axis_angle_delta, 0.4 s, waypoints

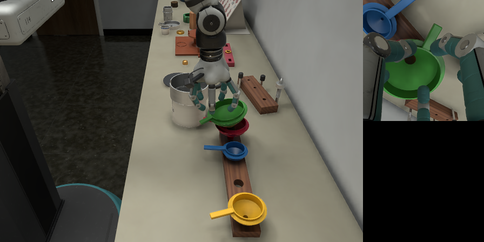R 612 -19 926, 7 0 -100, 6 100 0, 71, tips 0 -27 147, 25 -8 146, 32 45 146, -29 40 147, -53 -17 146. Base. Camera 526 -740 1413, 0 80 -61, 100 0 0

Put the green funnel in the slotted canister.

position: -3.2 -0.8 -1.3; rotation: 0.16 -0.27 -0.95 24.4; gripper: 7.1; thumb: 0.0 0.0 0.0; index: 0.0 0.0 0.0; middle: 0.0 0.0 0.0; ring: 0.0 0.0 0.0; little: -0.1 0.0 0.0
